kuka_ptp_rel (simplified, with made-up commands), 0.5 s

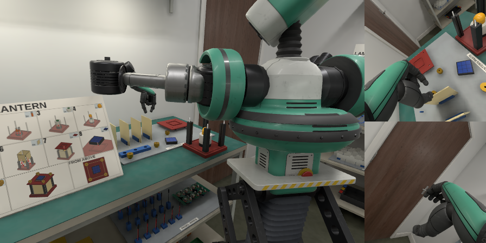R joints 68 95 -48 120 -134 35 -128, 567 -381 332, 64 -1 -77, 77 0 64, 71, tips 15 4 125, 21 90 125, 4 90 125, -12 90 122, -27 91 109. L joints 107 79 -99 88 123 -67 -57, 505 386 153, 0 -1 -100, -52 86 -1, 7, tips 15 -31 125, 15 -62 125, 6 -43 74, -10 -40 66, -21 -39 60. Torso joints 225. Base. Camera -500 393 416, 94 -17 -30, -16 -99 4

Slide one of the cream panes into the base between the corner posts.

R: PTP_REL {A1 0.00, A2 -0.11, A3 0.02, A4 -0.04, A5 -0.02, A6 0.08, A7 -0.04}
L: PTP_REL {A1 -0.42, A2 -0.34, A3 0.26, A4 -1.37, A5 0.44, A6 -0.31, A7 -1.17}
